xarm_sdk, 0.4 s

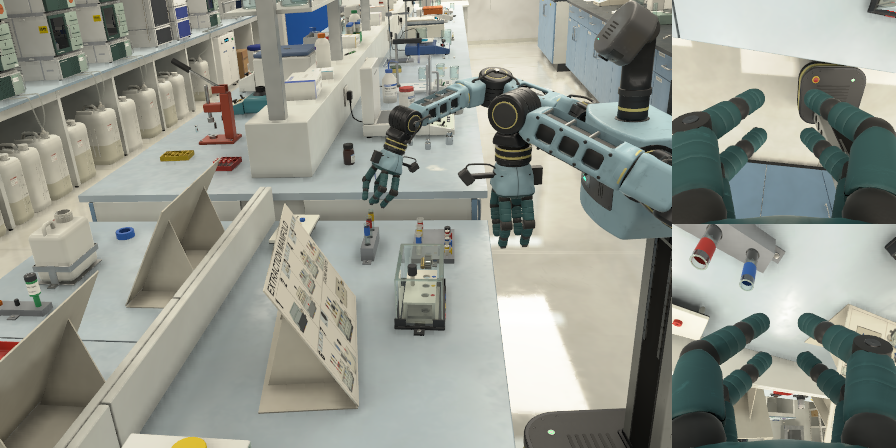R 612 -219 188, 41 20 -89, -44 90 0, 21, tips 19 -19 131, 19 19 131, -19 19 131, -19 -19 131. L 382 332 317, 0 0 -100, 0 -100 0, 30, tips 19 23 131, 19 -23 131, -19 -23 131, -19 23 131. Base. Camera 629 1376 798, 5 -92 -39, -100 -2 -7
right.set_servo_cartesian([611.6, -219.4, 187.9, -179.7, 27.2, -153.9])
right.set_gripper_position(160)
right.move_thumb(18.6, -18.6, 131.3)
right.move_index(18.6, 18.6, 130.8)
right.move_middle(-18.6, 18.9, 130.8)
right.move_ring(-18.6, -18.6, 130.9)
left.set_servo_cartesian([382.0, 332.2, 317.4, 180.0, 0.1, 0.1])
left.set_gripper_position(227)
left.move_thumb(18.6, 23.2, 131.2)
left.move_index(18.6, -22.8, 131.3)
left.move_middle(-18.6, -22.8, 131.0)
left.move_ring(-18.6, 22.6, 131.3)
base.move(0.0, 0.0, 0.0)

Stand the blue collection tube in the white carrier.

right.set_servo_cartesian([646.3, -252.8, 188.5, -180.3, 29.9, -172.2])
right.move_thumb(18.6, -18.7, 131.4)
right.move_index(18.6, 18.8, 130.9)
right.move_middle(-18.6, 19.1, 130.9)
right.move_ring(-18.6, -19.5, 131.0)
left.set_servo_cartesian([382.1, 332.4, 317.2, 179.9, 0.1, 0.1])
left.set_gripper_position(231)
left.move_thumb(18.5, 23.4, 131.2)
left.move_index(18.6, -23.2, 131.4)
left.move_middle(-18.6, -23.2, 131.4)
left.move_ring(-18.6, 22.9, 131.4)
base.move(-0.1, 0.0, 0.0)
